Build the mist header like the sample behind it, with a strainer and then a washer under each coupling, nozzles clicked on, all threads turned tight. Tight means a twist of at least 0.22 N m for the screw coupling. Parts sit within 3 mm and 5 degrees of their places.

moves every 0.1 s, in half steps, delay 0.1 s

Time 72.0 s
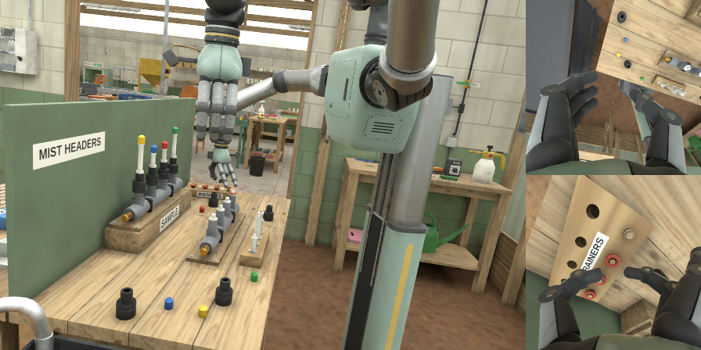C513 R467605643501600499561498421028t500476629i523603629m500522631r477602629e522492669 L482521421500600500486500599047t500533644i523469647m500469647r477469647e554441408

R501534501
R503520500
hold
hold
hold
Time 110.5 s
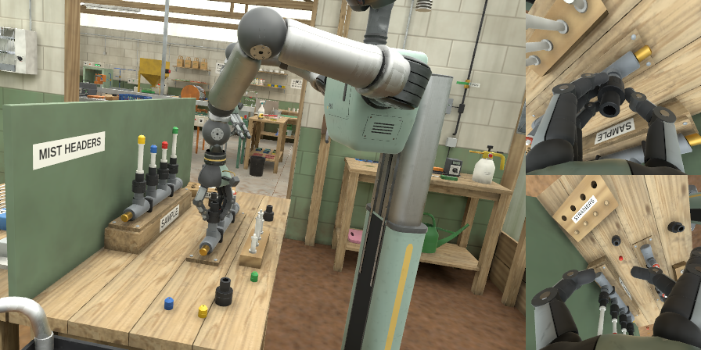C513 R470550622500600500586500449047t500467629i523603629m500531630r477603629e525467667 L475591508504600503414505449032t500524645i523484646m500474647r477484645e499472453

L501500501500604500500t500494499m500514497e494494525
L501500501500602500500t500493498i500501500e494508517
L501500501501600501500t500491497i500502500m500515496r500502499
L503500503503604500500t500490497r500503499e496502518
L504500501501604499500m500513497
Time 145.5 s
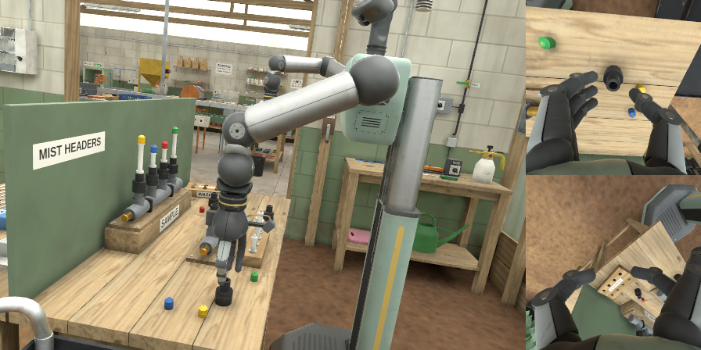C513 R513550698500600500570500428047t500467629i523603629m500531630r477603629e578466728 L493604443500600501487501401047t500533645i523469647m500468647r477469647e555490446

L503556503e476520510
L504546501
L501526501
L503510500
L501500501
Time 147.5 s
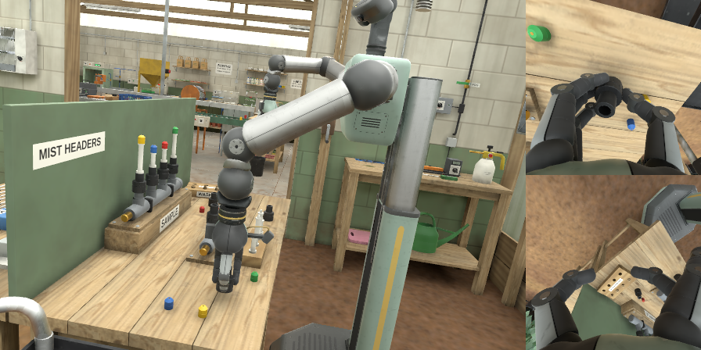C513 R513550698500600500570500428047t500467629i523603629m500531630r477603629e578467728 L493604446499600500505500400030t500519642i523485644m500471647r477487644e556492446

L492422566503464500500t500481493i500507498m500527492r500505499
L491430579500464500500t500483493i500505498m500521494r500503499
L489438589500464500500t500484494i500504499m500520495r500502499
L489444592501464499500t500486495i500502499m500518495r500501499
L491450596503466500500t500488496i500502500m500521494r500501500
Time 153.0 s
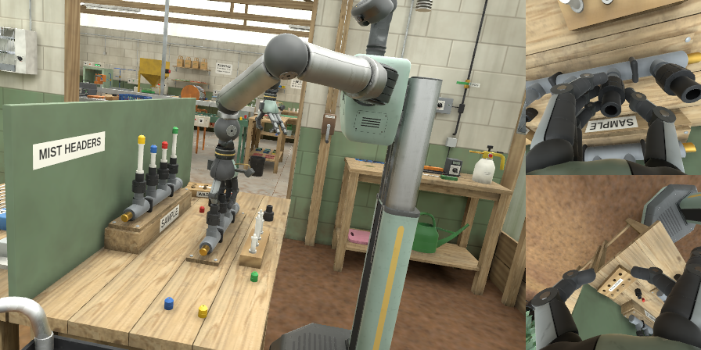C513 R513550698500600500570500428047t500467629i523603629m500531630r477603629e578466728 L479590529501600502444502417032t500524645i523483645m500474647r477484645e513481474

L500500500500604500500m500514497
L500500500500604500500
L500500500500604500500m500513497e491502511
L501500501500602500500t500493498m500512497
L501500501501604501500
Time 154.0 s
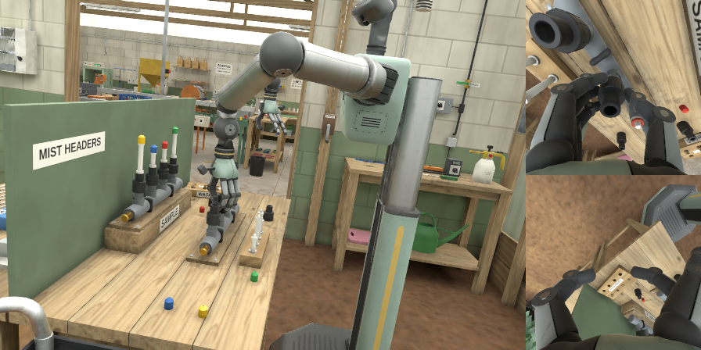C513 R513550698500600500570500428047t500467629i523603629m500531630r477603629e578466728 L479591530502600498444503583032t500523645i523483645m500474648r477483645e511481478

L503500500501604501500t500491498i500501500m500515496
L504500499500604500500e499502501
L503500497500602500500
L503500497501604499500m500513497
L503500497501604499500t500493498i500499500m500512497
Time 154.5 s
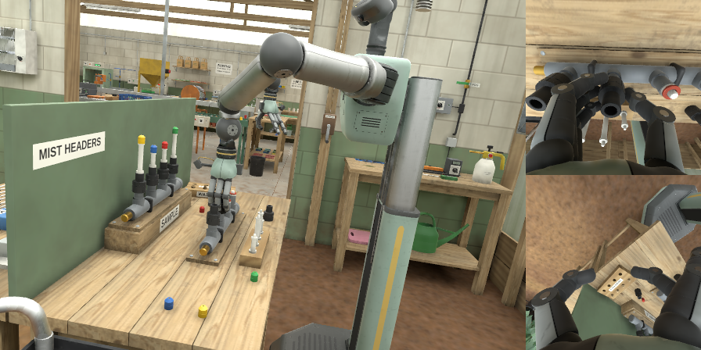C513 R513550698500600500570500428047t500467629i523603629m500531630r477603629e578466728 L480591530500600497536503593032t500524645i523484645m500474647r477484645e511480478

L503500497501604501500t500494498m500511497r500499500
L503500497501580501500i500498500r500498500
L501500499500540500500t500495499i500498501
Lt500493498i500499500m500512497r500499500
Lt500490497i500501500m500514496r500502500
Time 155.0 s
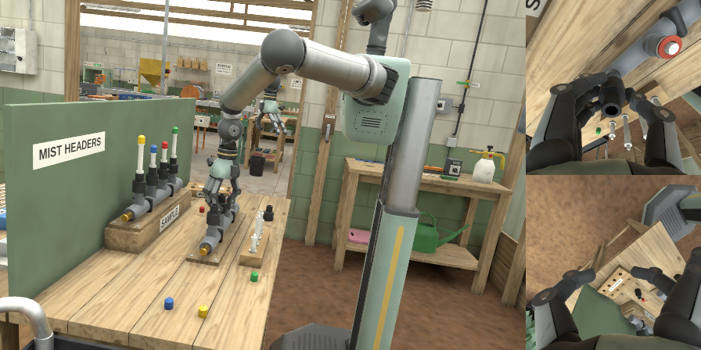C513 R513550698500600500570500428047t500467629i523603629m500531630r477603629e578466728 L480591530498600498581503559032t500524645i523482646m500475647r477483645e511478478

Lt500489497i500502500
Lt500495499i500501500m500507499r500501500
L501500499501496499500t500501500i500499500m500500501r500499500
L500500497501494499500i500498500m500499500r500498500
L497500497501492499500t500501500i500497500r500497500
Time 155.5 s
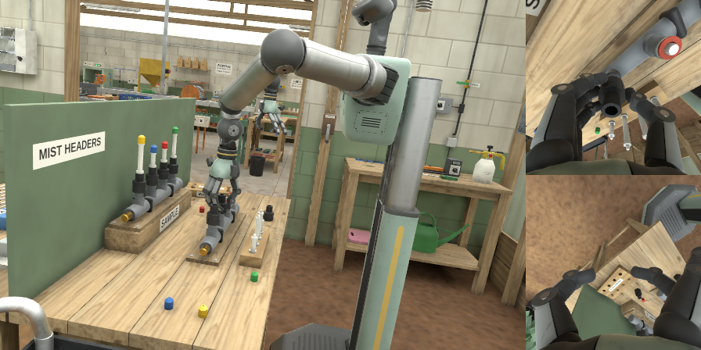C513 R513550698500600500570500428047t500467629i523603629m500531630r477603629e578466728 L480591530499600498579502561034t500525645i523482645m500473648r477484645e511479477

L497500497501490499500t500501500m500499499r500497500
L500500497503488500500t500501500i500498500m500498500r500497500
L500500497503482500500t500504499i500494500m500495499r500494500
L500500497500472500500t500508500i500490501m500493500r500489501
L501498499500450500500t500508499i500490501m500496499
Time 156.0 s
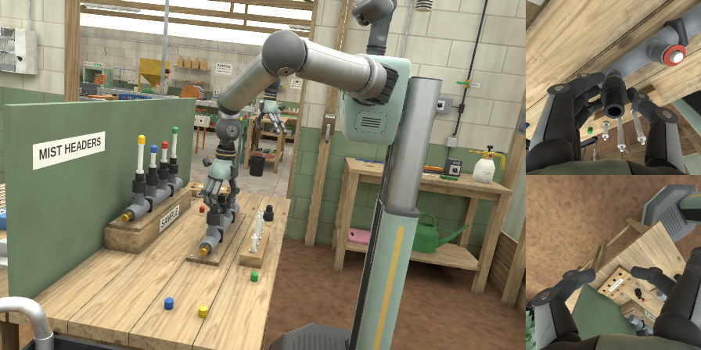C513 R513550698500600500570500428047t500467629i523603629m500531630r477603629e578466728 L479591529500600500568500573043t500530645i523476646m500470647r477477646e512480476

L503498500500422500500t500505500m500499500r500493501e499504501
L503498500500402500500t500501500
L503498500500398500500t500498500m500501500r500498500
L503500497500396500500
L503500497499396501500
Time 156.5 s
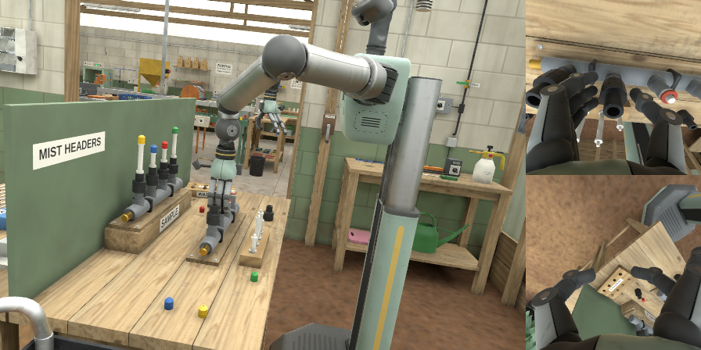C513 R513550698500600500570500428047t500467629i523603629m500531630r477603629e578466728 L479591530500600500488500599047t500534645i523470646m500468647r477470646e513483475

L501498499499396501500
L503498500500396500500e500508500
L503498500500396500500
L503498500500396500500
L503500500500394500500
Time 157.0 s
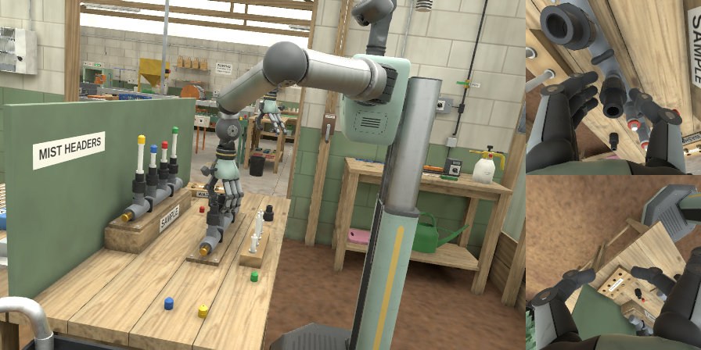C513 R513550698500600500570500428047t500467629i523603629m500531630r477603629e578466728 L480591530500600500411500546047t500533645i523470646m500468647r477469646e514486474

L500500500500396500500
L503498500500396500500e499508501
L501498501500398500500
L501498501500396500500
L503500500500396500500
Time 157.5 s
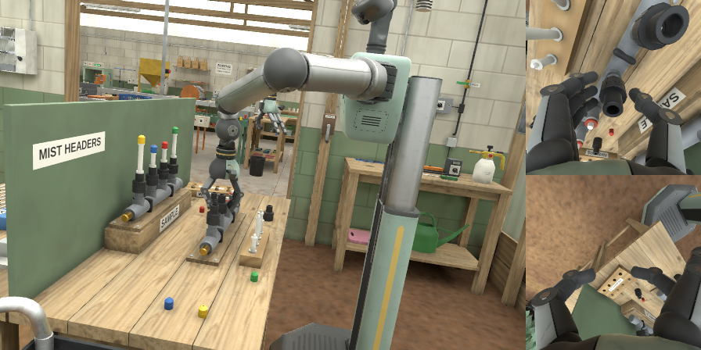C513 R513550698500600500570500428047t500467629i523603629m500531630r477603629e578465728 L479591530500600500412500452047t500533645i523470646m500468647r477469646e514490473

L501498499500396500500
L501498499500398500500e497506503
L501498499500396500500
L500498500500396500500
L500498500500396500500
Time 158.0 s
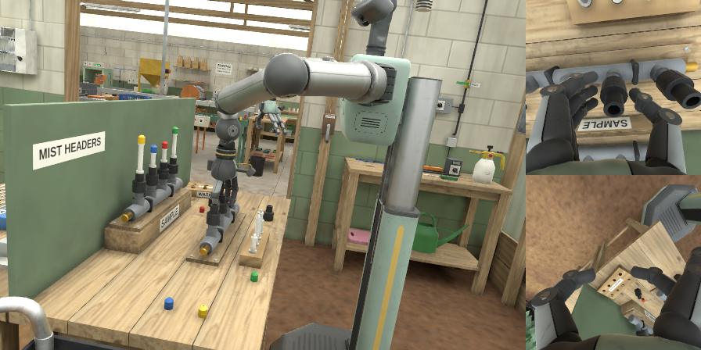C513 R513550698500600500570500428047t500467629i523603629m500531630r477603629e578466728 L479591530500600500490500400047t500533645i523470646m500468647r477469646e515493472

L501500499500396500500e496490504
L503500497500396500500
L500496500500396500500
L501498499499394499500e497508506
Re497500500 L501498499500396500500e496492507
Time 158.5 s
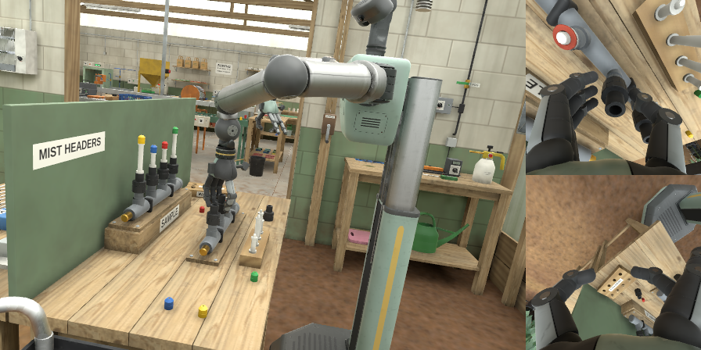C513 R513550698500600500570500428047t500467629i523603629m500531630r477603629e578466728 L479591530500600500578500437047t500533645i523470646m500468647r477469646e515493473

L503500497500398500500
L503500497500396500500e497502503
L501498499500420500500
L500498500500460500500
hold
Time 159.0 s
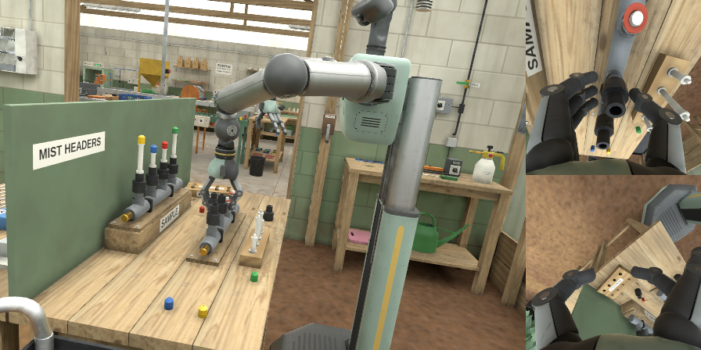C513 R513550698500600500570500428047t500467629i523603629m500531630r477603629e578466728 L479591530500600500600500507047t500533645i523470646m500468647r477469646e515492473

hold
hold
L504498499500504503500t500496500i500503500m500504500r500503500
L507498499500508503500t500493500i500507500m500507500r500507500
L507500499500514500500t500490500i500510500m500510500r500510500
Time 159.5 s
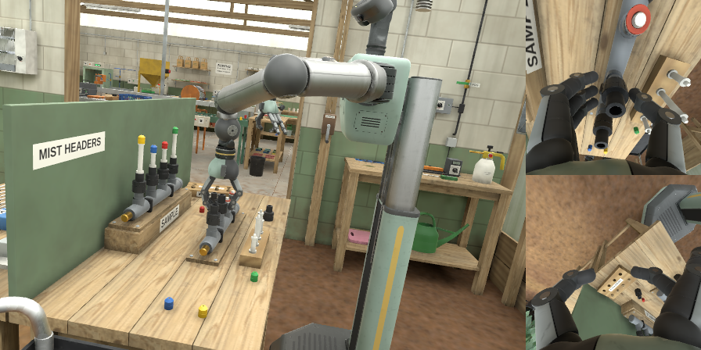C513 R513550698500600500570500428047t500467629i523603629m500531630r477603629e578466728 L479591530499600500600501504041t500530645i523472646m500471647r477472646e515492472

L507500499501518499500t500498500i500501500m500501500r500500501
L507498499500526500500t500490497i500504499m500505499r500504499
L506498497500538500500t500477491i500510497m500513496r500510497
L504500496500564500500t500465483i500518494m500521493r500518494
L501498496500588500500t500467483i500516494m500523492r500516494e497490503
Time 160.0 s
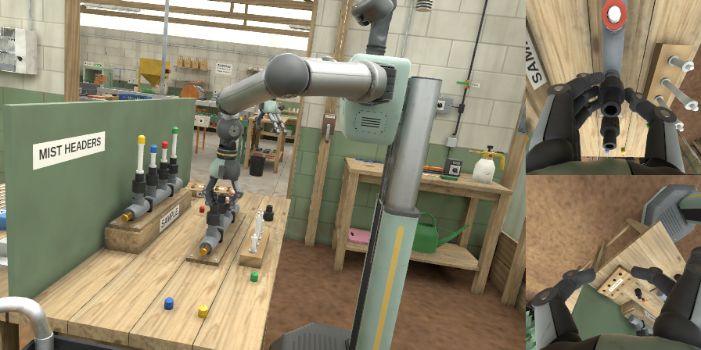C513 R513550698500600500570500428047t500467629i523603629m500531630r477603629e578466728 L481591529500600500595500470031t500521644i523484644m500472647r477484644e516492472

L499498496500602500500t500468482i500513495m500529490r500513495
L497498497500602500500i500514495m500532489r500508497
L496498499500602500500t500469483r500508498e491486508
L496498499500604500500r500507498
L497498500500604500500i500512496
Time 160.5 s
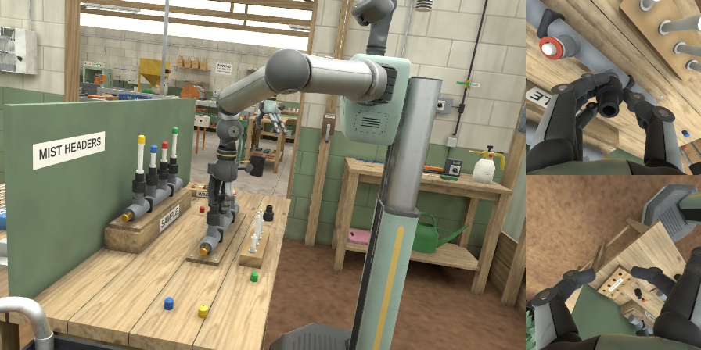C513 R513550698500600500570500428047t500467629i523603629m500531630r477603629e578467728 L480591528499600500530500405030t500519643i523485644m500471647r477488643e515489472

L497498500500602500500
L497498500499602499500e489486511
L499498501497604500500t500470485m500531490
L499498501499604501500e490484513
L500498503500604500500
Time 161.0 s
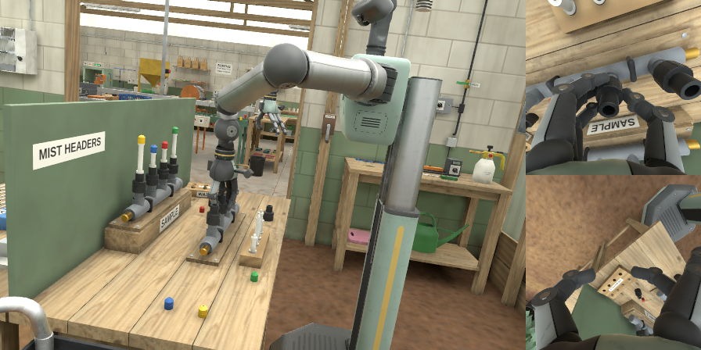C513 R513550698500600500570500428047t500467629i523603629m500531630r477603629e578467728 L479591529500600500439500421031t500520643i523485644m500471647r477488643e514485474

L500498503500604500500t500471486i500511496m500530490r500506498
L500498503500604500500e490482513
L501498501500604500500t500472486r500505498
L503498503500606503500t500473487i500510496m500529490
L504498501501602501500t500474487
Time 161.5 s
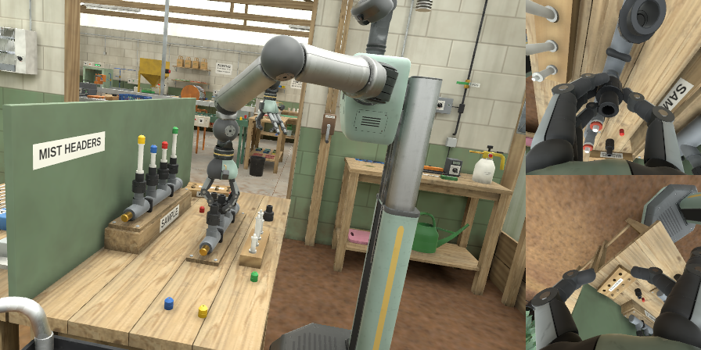C513 R513550699500600500570500428047t500467629i523603629m500531630r477603629e578466728 L478591530500600500400500506031t500520644i523485645m500471647r477488644e512482476

L504498501500604500500t500474488m500529491e497500503
L504498501500604500500
L506498500501602501500
L506500500501604501500t500475489i500509497m500528491r500504499e500502500
L504498499501602501500
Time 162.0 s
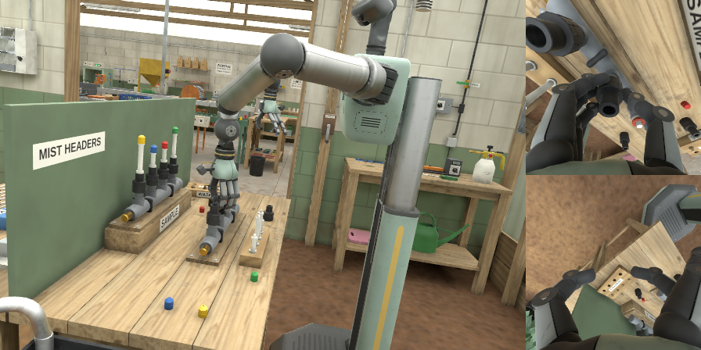C513 R513550699500600500570500428047t500467629i523603629m500531630r477603629e578467728 L479591531500600500449500586031t500520644i523485644m500472647r477488643e512481477

L504498499500602500500t500476489m500527491r500503499
L504500499500602500500i500508497e497498503
L506500497501604501500e503508494
L504500496503604500500t500477490i500507497m500526492
L504500496501604499500r500502499
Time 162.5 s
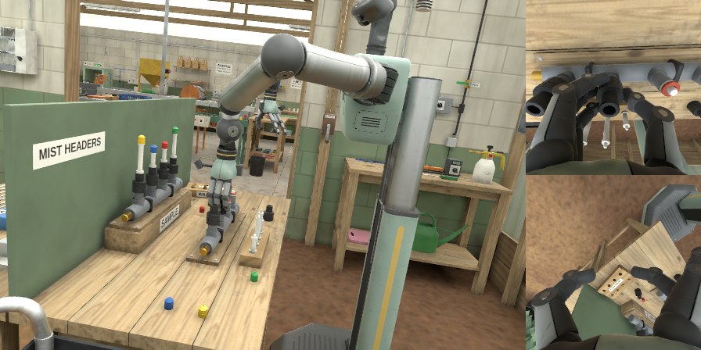C513 R513550698500600500570500428047t500467629i523603629m500531630r477603629e578466728 L480591531500600500542500591031t500520644i523485645m500472647r477488644e512481476

L504500496500596500500
L503500497500558500500t500478490
L501498499500520500500
hold
hold
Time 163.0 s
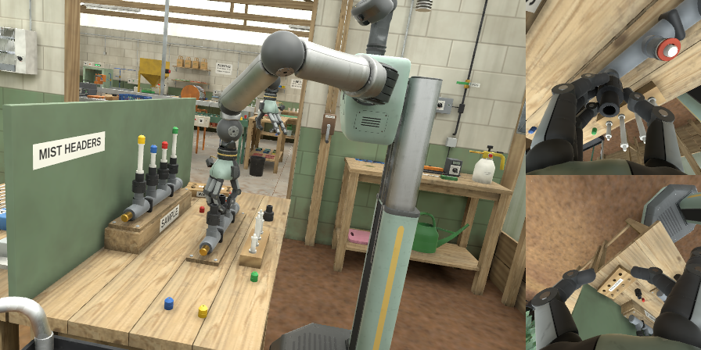C513 R513550698500600500570500428047t500467629i523603629m500531630r477603629e578466728 L480591530500600499578501562031t500520644i523485644m500472647r477488644e512480477

L500498497501498499500t500488496i500504499m500514497r500501500
L499500496500494500500t500499500i500501500m500501500r500501500
L497500494500492500500t500501500i500499500m500499500r500499500
L497500494500492500500
L497500494501490501500t500499499i500498500m500499500r500498500
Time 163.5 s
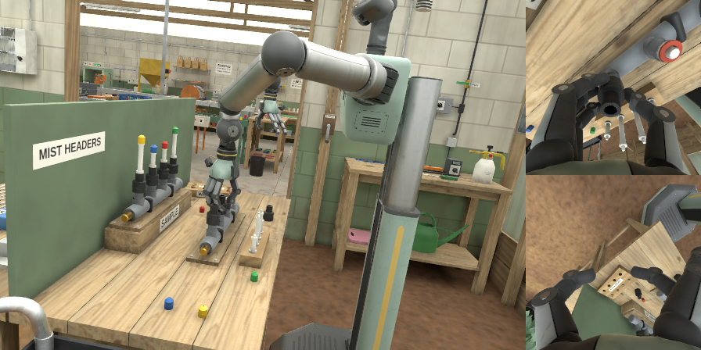C513 R513550699500600500570500428047t500467629i523603629m500531630r477603629e578466728 L480591530500600499575500566035t500524645i523485645m500471647r477487644e512480477

L496500496501486501500t500499499i500498500m500498500r500497500
L496500496500474500500t500502499i500494500m500495500r500494500
L497500497500460500500t500507500i500488502m500493500r500486502
L499498499500434500500t500508500i500488502m500495500r500486503
L501498499500408500500t500507500i500490501m500498499r500489502
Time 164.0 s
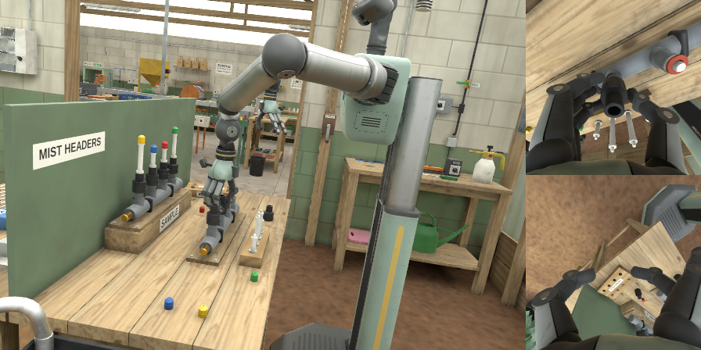C513 R513550698500600500570500428047t500467629i523603629m500531630r477603629e578466728 L479591530500600500549500587047t500530645i523475646m500465647r477476645e512482476

L504500499499398501500t500504500m500501499r500494501
L504498499499396501500t500501500i500497500m500502499e500510500
L504498499500398500500t500499500m500503500r500498500
L503498500500396500500m500503500
L503500500500396500500
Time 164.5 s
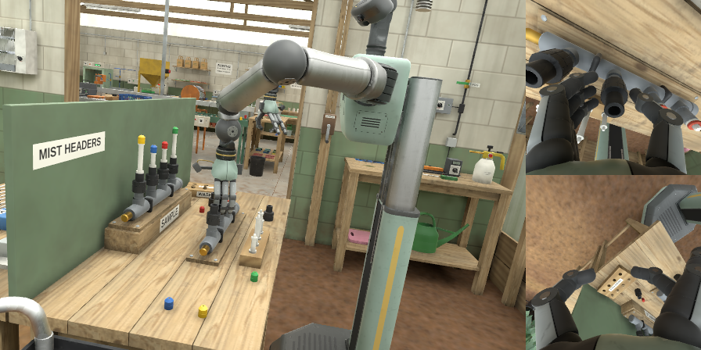C513 R513550698500600500570500428047t500467629i523603629m500531630r477603629e578466728 L480591530500600500456500590048t500533645i523469646m500468646r477470646e513485474

L501500499500394500500
L501498499500396500500e499506499
L503498500500398500500
L501498501499396501500
L503500500500394500500
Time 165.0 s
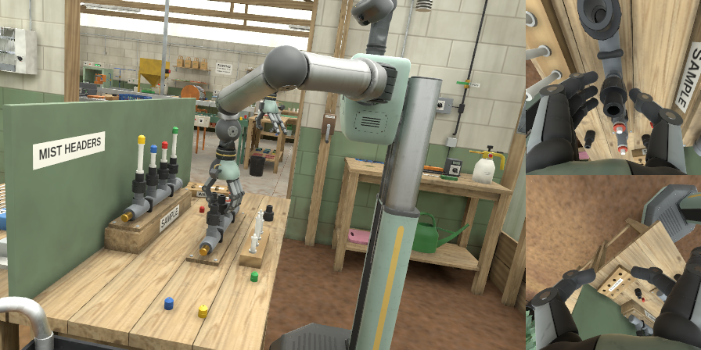C513 R513550698500600500570500428047t500467629i523603629m500531630r477603629e578466728 L480591530500600500401500513046t500533645i523469646m500469646r477469646e514489473

L501498501500396500500
L501498499500398500500e497506503
L501500499500396500500
L500498500500396500500
L500498500500396500500
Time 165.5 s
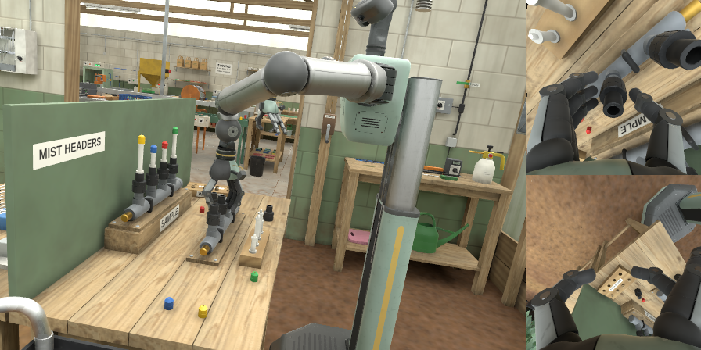C513 R513550698500600500570500428047t500467629i523603629m500531630r477603629e578467728 L479591530500600500433500426046t500533645i523469646m500469646r477469646e515492473

L501498499500394500500
L501498499500396500500e500504500
L503500500500396500500e496488504
L503500500500396500500
L500498500500398500500
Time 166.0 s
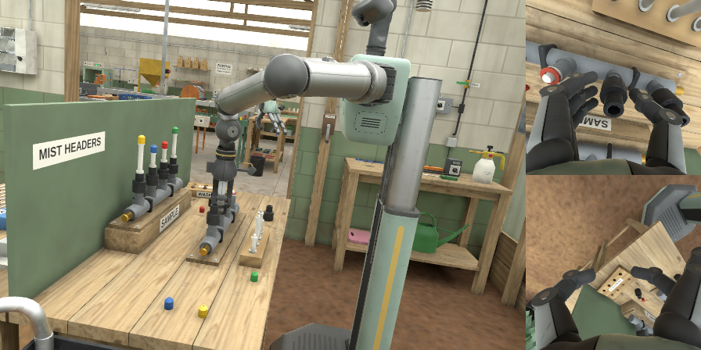C513 R513550698500600500570500428047t500467629i523603629m500531630r477603629e578466728 L479591530499600500525500403046t500533645i523469646m500469646r477469646e515492472

L501500499500396500500e500506500
L501498499500394500500
L501498499500396500500e497492503
L503498497500396500500
L501498499500396500500
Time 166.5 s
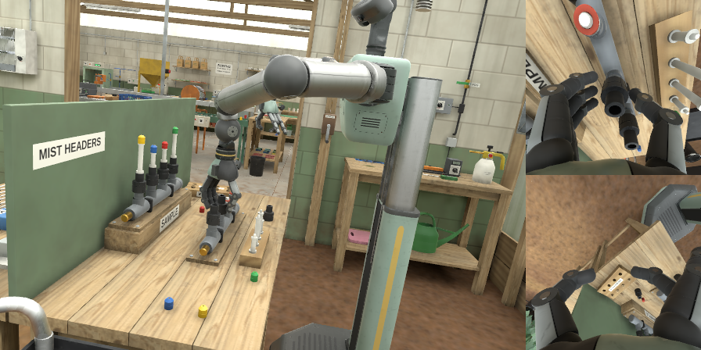C513 R513550698500600500570500428047t500467629i523603629m500531630r477603629e578466728 L479591530500600500594500467046t500533645i523469646m500469646r477469646e515492472

L501500499500404500500e500506500
L501500499500440500500
L501498499
hold
L503498497500500500500
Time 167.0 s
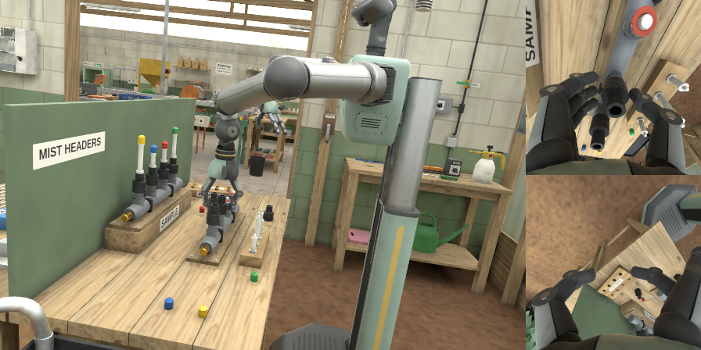C513 R513550698500600500570500428047t500467629i523603629m500531630r477603629e578467728 L479591530500600500599500513046t500533645i523469646m500469646r477469646e515493472

hold
Lt500499500i500501500m500502500r500501500
L503500500500504500500t500495500i500505500m500505500r500505500
L506500500500508500500t500492500i500508500m500508500r500508500
L506498500500514500500t500489500i500510500m500510500r500511500
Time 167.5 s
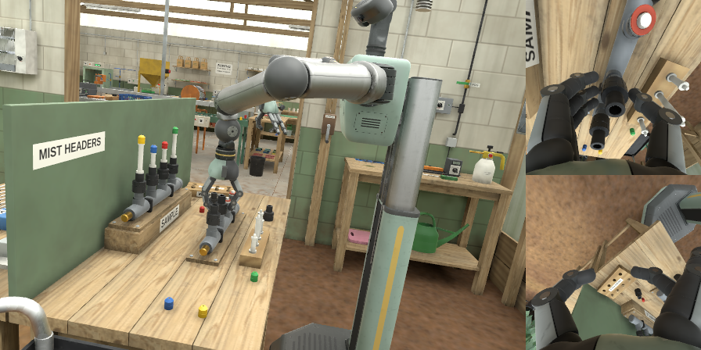C513 R513550698500600500570500428047t500467629i523603629m500531630r477603629e578467728 L479591530500600500599500510039t500530645i523473646m500473646r477473646e515493472

L507498499500518500500t500496500i500501500m500502500r500501500
L507498499500526500500t500485495i500506498m500508497r500506498
L506500497500538500500t500473488i500511496m500517494r500511496
L504500496500564500500t500467483i500517494m500523492r500517494
L501498496500590500500t500471485i500513496m500525492e497488503
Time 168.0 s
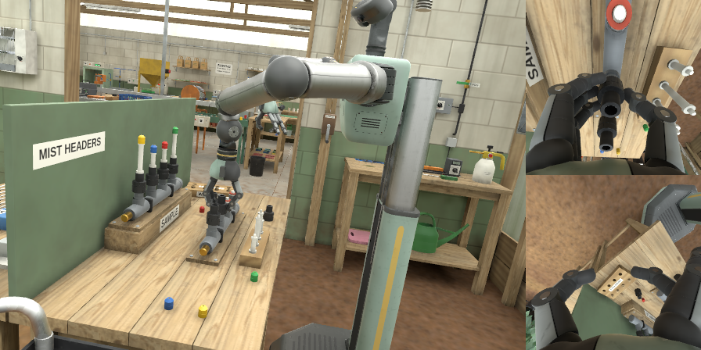C513 R513550698500600500570500428047t500467629i523603629m500531630r477603629e578467728 L481592529500600499597500476031t500520643i523484644m500471647r477486643e516493472

L499498496500602500500t500469484i500513496m500532489r500510497
L497498497500606500500i500513496m500533489r500505499
L497496497500604500500
L499496499501604499500e493486507
L497498500500606500500
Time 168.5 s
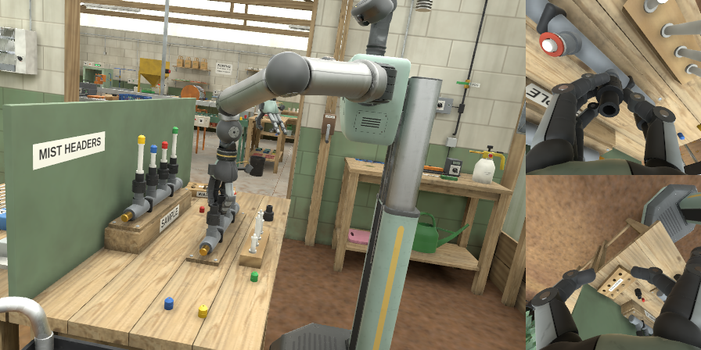C513 R513550698500600500570500428047t500467629i523603629m500531630r477603629e578466728 L480592528500600500535500406031t500520643i523486644m500471647r477490643e516490472

L497498500500606500500
L497498500499604499500e489488514
L499498501497604500500
L499498501499604501500
L500498503500604500500e490482513
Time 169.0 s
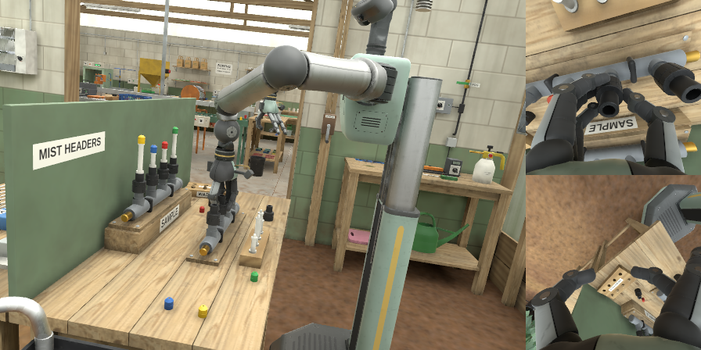C513 R513550698500600500570500428047t500467629i523603629m500531630r477603629e578466728 L479592529500600500442500419031t500520643i523486644m500471647r477490643e514487473

L501498501500606500500t500471485i500511496m500533488
L501498501499606501500
L501498501499604501500
L501498501500604500500
L504498501500604500500e491480511
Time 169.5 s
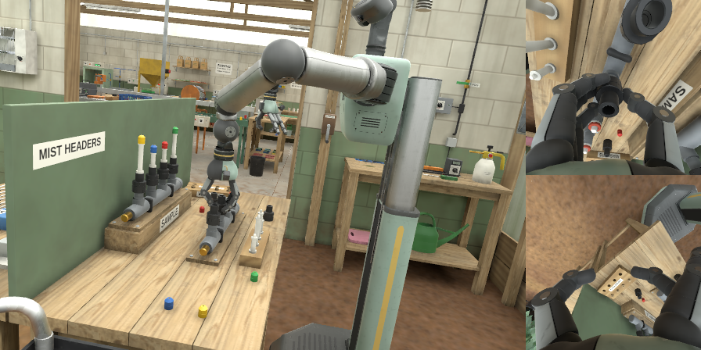C513 R513550699500600500570500428047t500467629i523603629m500531630r477603629e578467728 L478592530501600500400501503031t500520643i523486644m500471647r477490643e512484476

L504498501501604501500
L504498501501604501500t500471486r500503499e499496501
L506498500501604501500
L504498499501606501500
L504498499501604501500e499498501
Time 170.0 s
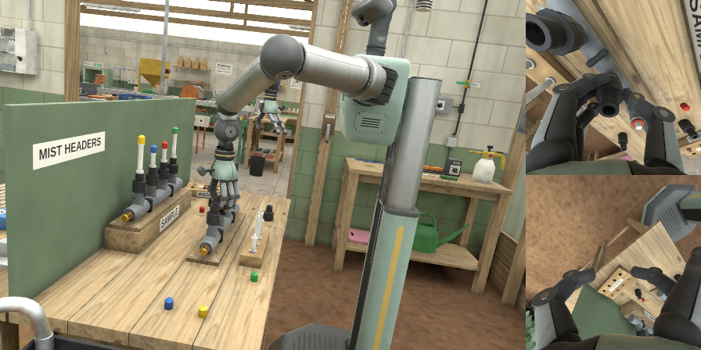C513 R513550699500600500570500428047t500467629i523603629m500531630r477603629e578467728 L479592531501600500447501585031t500520643i523487644m500471647r477490643e511481477

L504498499501604501500t500472486i500509496r500502499e501510496
L506498497501604501500t500473487m500532489r500502500
L504498496501604501500r500501500
L504498496501604501500
L504498496500602500500t500474488i500508497m500531489
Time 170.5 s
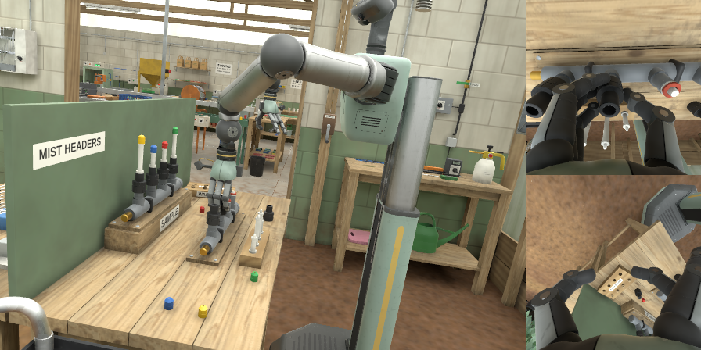C513 R513550699500600500570500428047t500467629i523603629m500531630r477603629e578466728 L480592531500600499541501591031t500520643i523487644m500472647r477490643e512481477

L504498496501598499500e496480510
L501498496503560500500
L501498499503522500500
hold
L501498499500500500500
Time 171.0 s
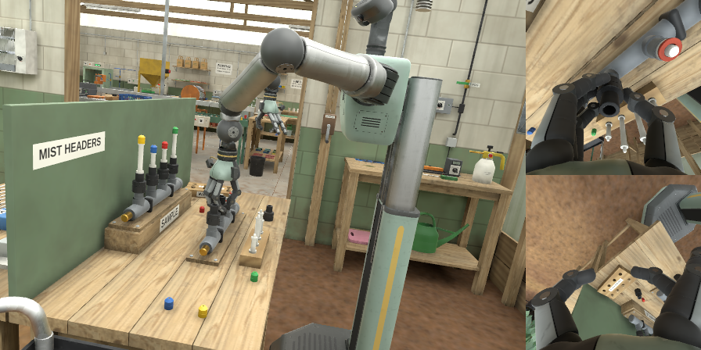C513 R513550698500600500570500428047t500467629i523603629m500531630r477603629e578466728 L480592530500600500578500563031t500520644i523487644m500472647r477490643e511478478

hold
Lt500481492i500506498m500523493r500500501
L500498497501496499500t500493498i500502499m500508498r500500501
L497498497501494499500t500501500i500499500m500500501r500499500
L496498496500494500500m500499500
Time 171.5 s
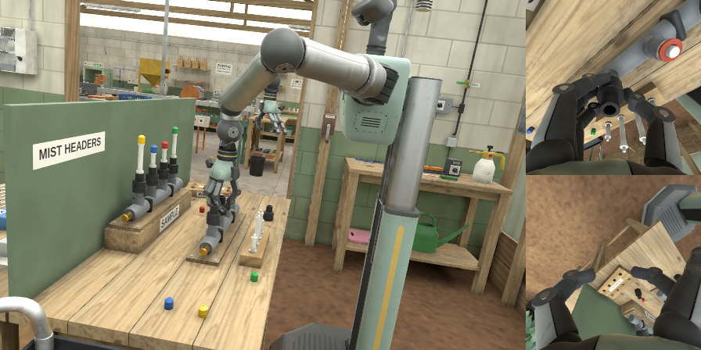C513 R513550698500600500570500428047t500467629i523603629m500531630r477603629e578466728 L480592530500600500576500564034t500522644i523486644m500471647r477490644e511478478

L496500496500492500500i500499500m500499500r500498500
L496500496500490500500t500499499i500498500m500499499r500497500
L496498493501486501500t500501500i500495501m500497500r500495501
L496498493500474503500t500506500i500486502m500494500r500485502
L499500496499460501500t500509500i500481502m500494500r500477503
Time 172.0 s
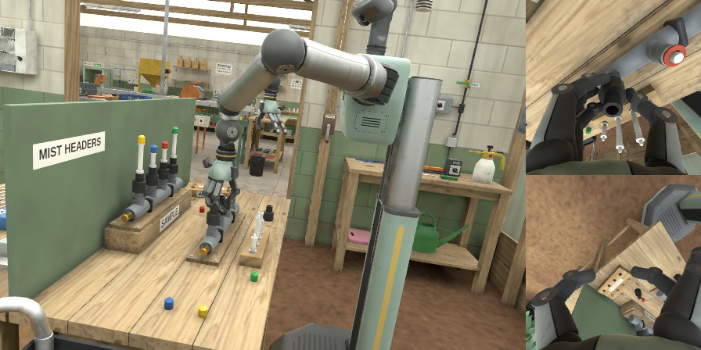C513 R513550699500600500570500428047t500467629i523603629m500531630r477603629e578466728 L480592530500600500568500574042t500527645i523482645m500468647r477486644e512479477

L500500497500434500500t500508500i500487502m500496500r500483503
L501500499500408500500t500506500m500499500r500491502
L504498499500400500500t500501501m500502500
L503498500500396500500t500499500
L503498500500396500500m500503500e500512500
